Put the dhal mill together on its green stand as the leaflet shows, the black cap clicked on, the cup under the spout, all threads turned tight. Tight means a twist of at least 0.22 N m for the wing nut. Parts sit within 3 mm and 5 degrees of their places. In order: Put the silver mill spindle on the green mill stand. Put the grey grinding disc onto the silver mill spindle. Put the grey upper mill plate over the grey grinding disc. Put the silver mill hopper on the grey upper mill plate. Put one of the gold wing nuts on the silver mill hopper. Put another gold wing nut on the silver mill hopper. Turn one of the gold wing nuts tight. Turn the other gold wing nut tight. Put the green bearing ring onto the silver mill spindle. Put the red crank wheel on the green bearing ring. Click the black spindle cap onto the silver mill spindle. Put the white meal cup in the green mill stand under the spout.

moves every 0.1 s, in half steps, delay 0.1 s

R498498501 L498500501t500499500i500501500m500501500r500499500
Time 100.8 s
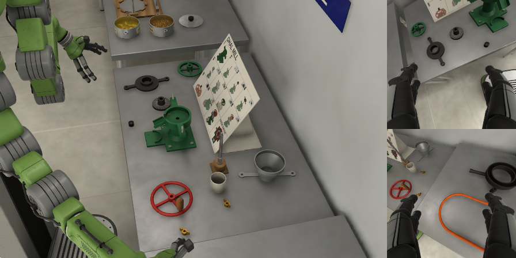C545 R502757380552574543562502422126t518426647i518574647m482574647r482426647e416719407 L401777612559580508482523404126t518574647i518426647m482426647r482574647e378744534

R499498506499498498500t500506500i500494500m500494500r500506500 L501498504503502500500t500494500i500506500m500506500r500494500
R501496512495494497500t500512500i500489500m500489500r500511500 L508496507506508501500t500488500i500512500m500512500r500488500
R507494522487486493500t500511500i500489500m500489500r500511500 L517492512510516503500t500489500i500512500m500512500r500488500
R513492533480478490500t500509499i500490499m500490499r500510499 L526486517514524504500t500491500i500511500m500511500r500489500
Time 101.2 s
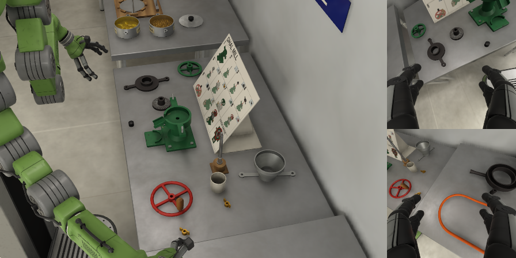C545 R503756381551574543566498425111t518437647i518563647m482563647r482437647e416720408 L403776613559580508477526406110t518563647i518437647m482437647r482563647e377745535

R519492546473470485500t500506500i500489500m500489500r500511500 L537480524521534504500t500494500i500511500m500511500r500489500
R522492554468464482500t500505500i500489500m500489500r500511500 L547476527527542505500t500495500i500511500m500511500r500489500
R523492561465460479500t500505500i500488500m500488500r500512500 L555474528529546505500t500495500i500511500m500511500r500489500
R524490563464458480500t500507500i500489500m500489500r500511500 L561472529531548504500t500493500i500511500m500511500r500489500
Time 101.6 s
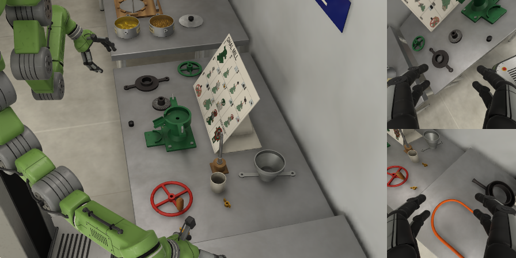C545 R508755393551577538581472449087t518445647i518548647m482548647r482452647e417723414 L414771619557582505448541425087t518555647i518452647m482452647r482548647e375746542

R522492564464456480500t500508500i500489500m500489500r500511500 L565472525531548504500t500492500i500511500m500511500r500489500
R519492564463454478500t500508500i500488500m500488500r500512500 L570474521534550504500t500491500i500512500m500512500r500488500
R515494564463454478500t500509500i500488500m500488500r500512500 L576474519535550503500t500491500i500512500m500512500r500488500
R514496563461454480500t500509500i500488500m500488500r500512500 L579474517537552502500t500491500i500506500m500506500r500494500
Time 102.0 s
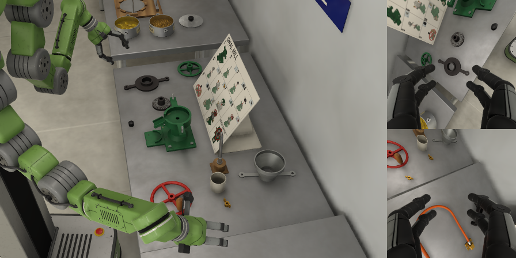C545 R512754404551579534586452482066t518455647i518536647m482536647r482464647e417727422 L427766623556582505427552455065t518545647i518464647m482464647r482536647e376747552

R512498564461454480500t500509500i500489500m500489500r500511500 L583476511537552502500t500492500i500505500m500505500r500495500
R509498564463454478500t500511500i500495500m500495500r500505500 L586476506537552502500t500489500i500504500m500504500r500496500
R507500563463454478500t500512500i500495500m500495500r500505500 L590478501538552500500t500497500i500507499m500507499r500493499
R505502562463454478500t500508500i500499500m500499500r500501500e495512519 L592480497538552500500t500487497i500522494m500522494r500478494e533510535
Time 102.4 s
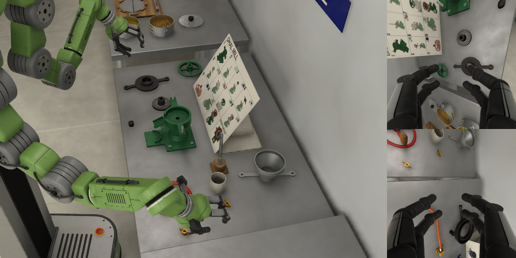C545 R514754417552580529577441524044t518468647i518527647m482527647r482473647e416732429 L445762624556582505418557499048t518534647i518470647m482470647r482530647e381748560

R505502562460454478500t500507498i500485496m500485496r500515496 L594482490538552500500t500496500i500500499m500500499r500499500
R501504560460454478500t500503500i500499500m500499500r500501500 L594482484537550499500i500495501m500495501r500505501
R497504561460454478500t500506499i500493498m500493498r500507498 L594484477539550497500t500502501
R496508559461454480500t500501501i500506502m500506502r500494502 L593486473539550495500i500495501m500495501
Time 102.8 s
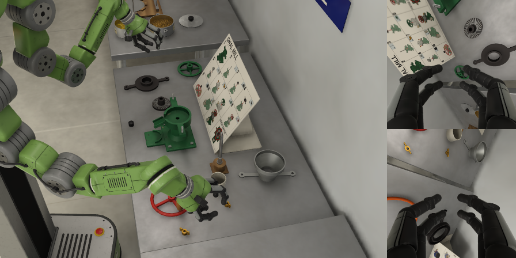C545 R515755430556579524553444563030t518475646i518521646m482521646r482479646e413736436 L465759622558581506425550543042t518530647i518472646m482472646r482528646e389749566

R496510559460454478500i500504501m500504501r500496501 L594488467539550495500
R493510559460454478500 L596488460539550495500r500501500
R490512559460454478500 L597490452540548496500
R489512557460456478500 L595492446542548495500
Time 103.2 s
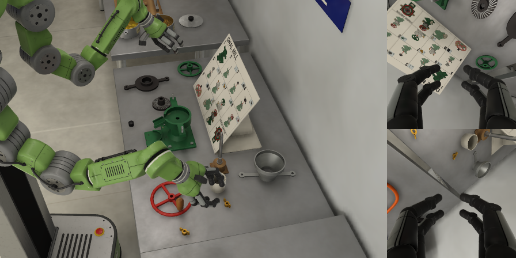C545 R514757443561576520516463592034t518475647i518524647m482524647r482476647e408742442 L488756613563578507451532581044t518530647i518470646m482470646r482529646e397748567

R488514556460456478500 L593492440541548493500
R486514554460456478500 L587492436539548492500
R487512548462462481500 L577494439537542492500
R488508540469468484500 L563496448529534492500
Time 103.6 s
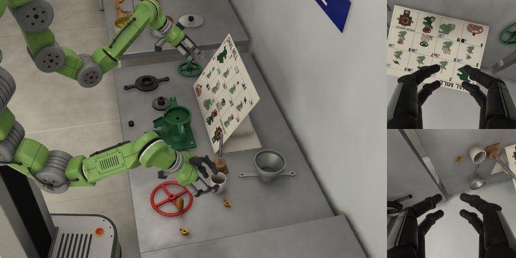C545 R513760453566573518488487598034t518475647i518524647m482524647r482476647e401747447 L504755602568573506478511597044t518530647i518470646m482470646r482530646e404748565

R489508529479476489500 L547496460521524494500
R492504516485484491500 L529498472515516496500
R495502509492492496500 L514496486509510498500
hold
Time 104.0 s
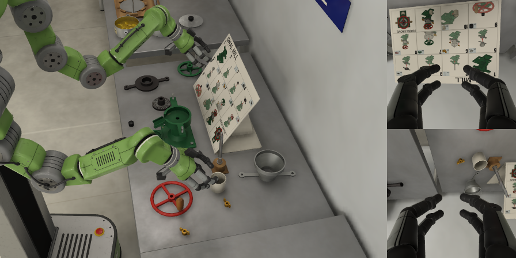C545 R511761457568571517475500597034t518475647i518524647m482524647r482476647e398749448 L512755596570571506492500600044t518530647i518470646m482470646r482530646e407748563

L499498498
hold
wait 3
R498498497 L494496499
hold
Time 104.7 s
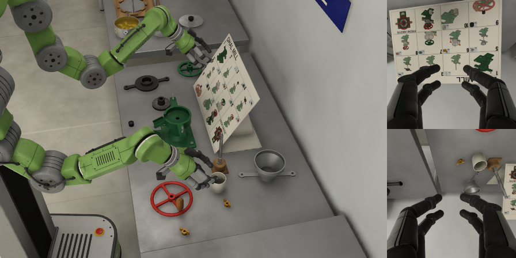C545 R511761457568571517475500597034t518475647i518524647m482524647r482476647e398748448 L512755596570571505492500600044t518530647i518470646m482470646r482530646e407748563

R496498498
hold
hold
B500499501
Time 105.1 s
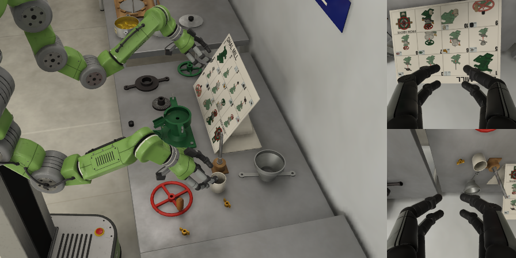C545 R511761457568571517475500597034t518475647i518524647m482524647r482476647e398748448 L512755596570571505492500600044t518530647i518470646m482470646r482530646e407748563

B500496509
B499491523
B498484539
B498478552
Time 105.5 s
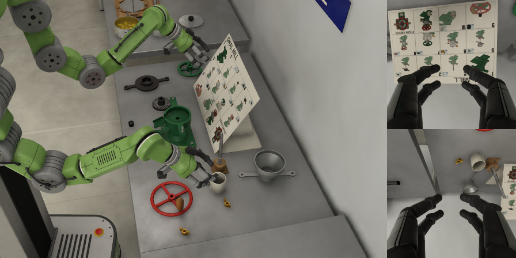C545 R513761462567571520471500596034t518475647i518524647m482524647r482476647e400748447 L508755600570571508488500599044t518530647i518470646m482470646r482530646e403748563

B498473563
B498470571
B498468576
B498468576
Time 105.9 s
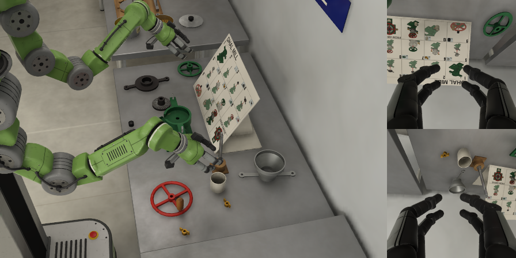C545 R516761479563571532454500589034t518475647i518524647m482524647r482476647e409748445 L486754615567571521470500596044t518530647i518470646m482470646r482530646e389748559

B498469573
B498472567
B498476558
B498482545
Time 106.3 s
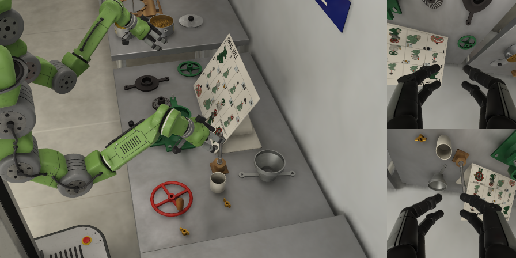C545 R516761500555571544437500578034t518475647i518524647m482524647r482476647e418748445 L459754626562571534452500588044t518530647i518470646m482470646r482530646e376748553

B499488529
B499495514
hold
hold
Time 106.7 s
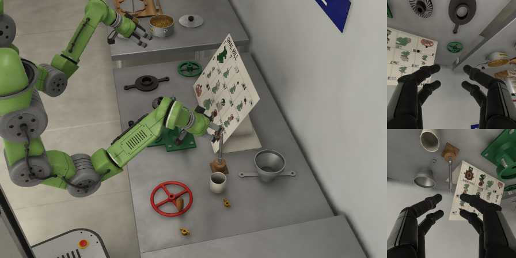C545 R515761507551571548432500573034t518475647i518524647m482524647r482476647e420748446 L449754629559571538446500584044t518530647i518470646m482470646r482530646e373748551

hold
hold
L499498496502500499500
hold
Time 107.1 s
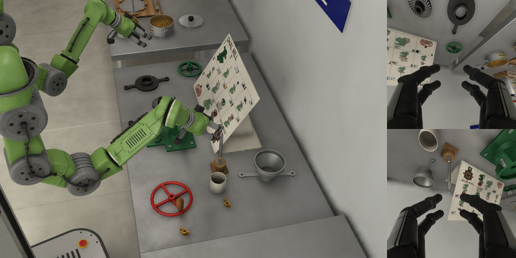C545 R515761508552571548432500573034t518475647i518524647m482524647r482476647e420748446 L449755630559571538446500584044t518530647i518470646m482470646r482530646e373748551

hold
hold
hold
R499502498 L499502498
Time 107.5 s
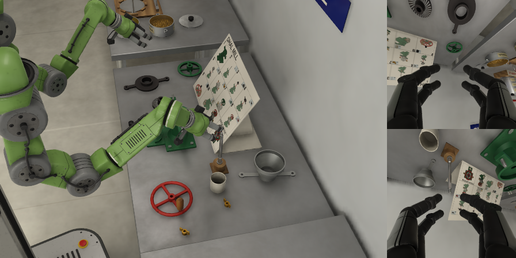C545 R515761507552571548432500573034t518475647i518524647m482524647r482476647e420748446 L449755630559571539446500584044t518530647i518470646m482470646r482530646e372748551

R499510498e501512502 L499510498e501512502
R498524497e501526502 L498524497e501526502
R498540497e501540502 L498538497e501540502
R499550498e500546500 L499548498e499546498
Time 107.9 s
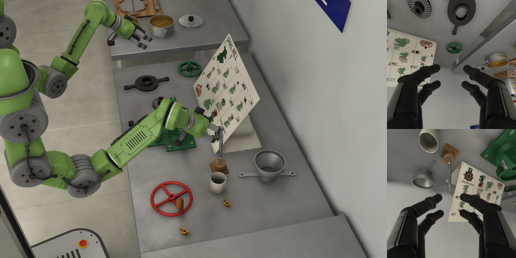C545 R515766507552571548432500573034t518475647i518524647m482524647r482476647e420753446 L449760630559571539446500584044t518530647i518470646m482470646r482530646e372753551

R499554498e500548500 L499554498e499548498
R499550498e500546500 L499552498e499546498
R499546498e500544500 L499544498e500544500
R499542498e501544502 L499540498e501542502
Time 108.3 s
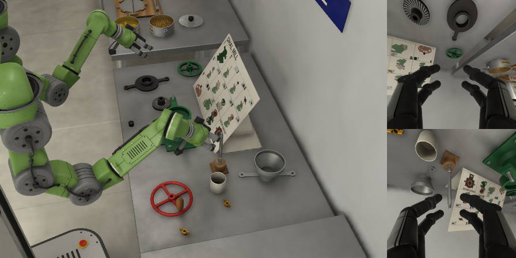C545 R515777508552571548432500573034t518475647i518524647m482524647r482476647e419763445 L449771630559571538446500584044t518530647i518470646m482470646r482530646e372762550

R499540498e503544500 L499538498e501544502
R499542498e503544500 L499542498e501544502
R499544498e501544502 L499542498e501544502
R499542498e501544502 L499542498e501544502
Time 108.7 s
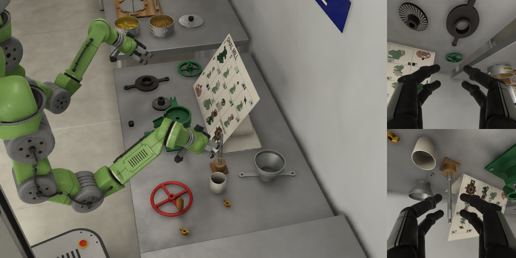C545 R515786508552571548432500573034t518475647i518524647m482524647r482476647e419772445 L449779630559571539446500584044t518530647i518470646m482470646r482530646e372771550

R499542498e503544500 L499542498e501544502
R498536497e504542502 L499534498e502542503
R499524498e505536503 L498524497e504536505
hold
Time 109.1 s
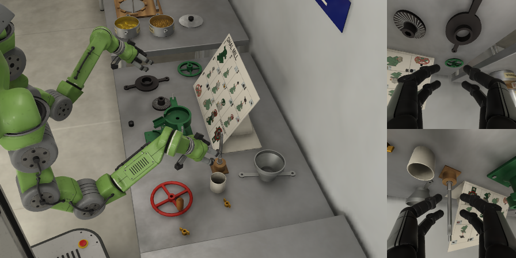C545 R515793507552571548432500573034t518475647i518524647m482524647r482476647e420780446 L449787630559571539446500584044t518530647i518470646m482470646r482530646e372780551

R499500498
hold
hold
hold
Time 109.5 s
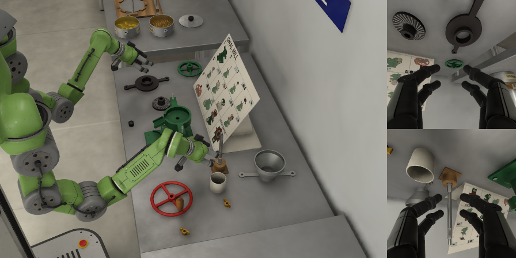C545 R515793508552571548432500573034t518475647i518524647m482524647r482476647e420781446 L449787630559571539446500584044t518530647i518470646m482470646r482530646e372780551

R504504502
R512508506
R520512512
R528514516
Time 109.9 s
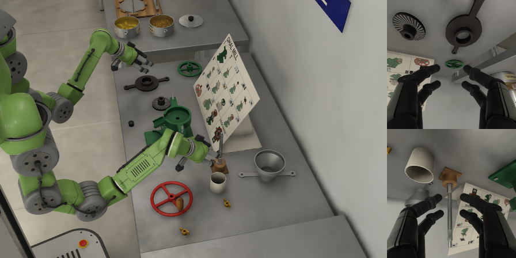C545 R516794509552571548432500573034t518475647i518524647m482524647r482476647e422781447 L449787630559571539446500584044t518530647i518470646m482470646r482530646e372781551

R532514521
R533512525502502499500
R530510525
R526508523 L499498498
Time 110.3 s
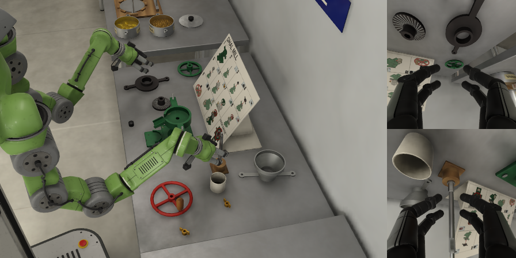C545 R524798514552571548432500574034t518475647i518524647m482524647r482476647e427779450 L449787630559571539446500584044t518530647i518470646m482470646r482530646e372781551

R519504518
R511502511
R505500503
hold
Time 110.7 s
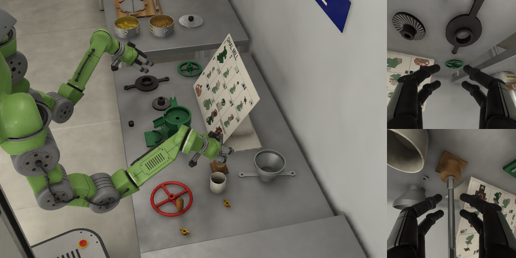C545 R527799517552571548432500574034t518475647i518524647m482524647r482476647e430778452 L449787630559571539446500584044t518530647i518470646m482470646r482530646e372780551

hold
Rt500503500i500497500m500497500r500503500
Rt500505500i500495500m500495500r500505500
R499498498t500505500i500495500m500495500r500505500
Rt500505500i500495500m500495500r500505500
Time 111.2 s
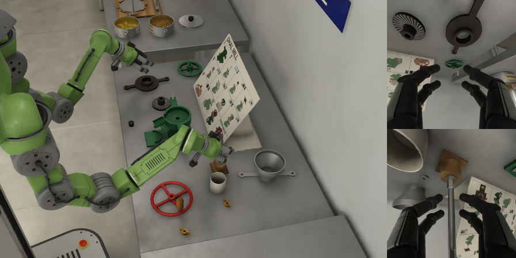C545 R527799517552571548432500574025t518479647i518521647m482521647r482479647e430778452 L449787630559571539446500584044t518530647i518470646m482470646r482530646e372781551

Rt500505500i500495500m500495500r500505500
Rt500505500i500495500m500495500r500505500
Rt500505500i500495500m500495500r500505500
Rt500505500i500495500m500495500r500505500
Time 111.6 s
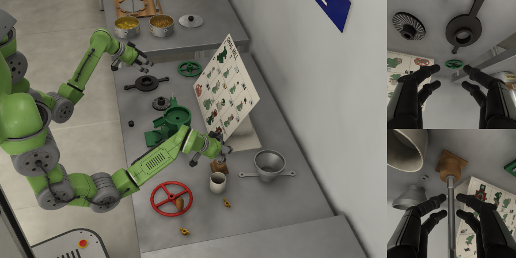C545 R527799517552571548432500574014t518485647i518515647m482515647r482485647e430778452 L449787630559571539446500584044t518530647i518470646m482470646r482530646e372781551

Rt500505500i500495500m500495500r500505500
Rt500501500i500495500m500495500r500505500
Ri500499500m500495500r500505500
Ri500500499m500495500r500505500
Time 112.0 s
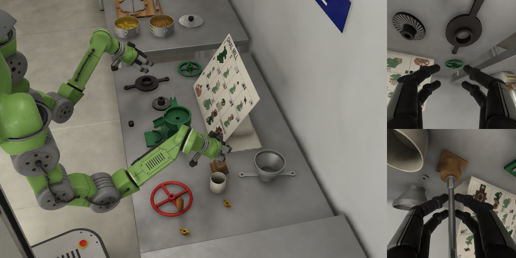C545 R527799517552571548432500574009t518487647i518512647m482510647r482490647e430778452 L449787630559571539446500584044t518530647i518470646m482470646r482530646e372781551

Rt500500499m500495500r500505500
Rt500513494i500482492m500485492r500515492
Rt500523488i500467482m500472481r500528481
Rt500530482i500459472m500463471r500537471
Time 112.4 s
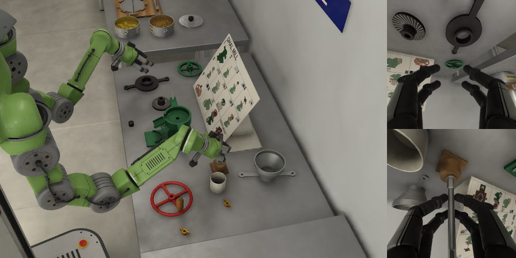C545 R527799517552571548432500574007t518488646i518511646m482505646r482495646e430778452 L449787630559571539446500584044t518530647i518470646m482470646r482530646e372781551

Rm500464473r500536473
Rt500529483
Rm500465474
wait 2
R499490498 L503504488
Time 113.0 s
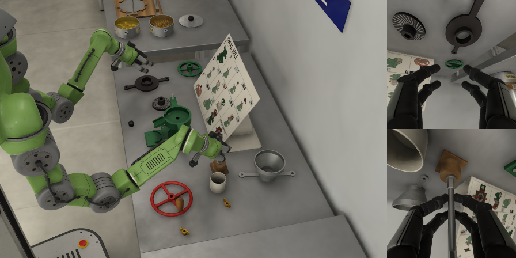C545 R527799517552571548432500574005t518489646i518510646m482505645r482495645e430778452 L449787630559571539446500584044t518530647i518470646m482470646r482530646e372781551

R499478498 L509510475498500501500
R499462498 L518518455498500504500
R497448500 L529524439497500505500
R492440503 L533534426495500507500
